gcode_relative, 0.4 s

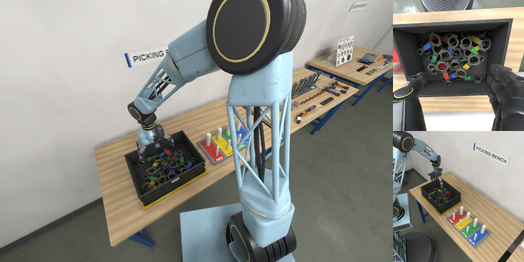R 497 330 1035, 0 0 -100, -30 95 0, 137, tips 0 -82 176, 30 79 178, 0 79 178, -30 79 178. Base. Camera 18 192 1669, 67 -10 -73, -15 -99 0

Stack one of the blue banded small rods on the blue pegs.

G91 G1 X-30.0 Y1.2 Z-31.4 A-0.3 B0.0 C10.5 S111.4
M100 (thumb) 0.0 7.2 0.6
M100 (index) 0.0 -14.2 0.3
M100 (middle) 0.0 -14.2 0.3
M100 (ring) 0.0 -14.2 0.3
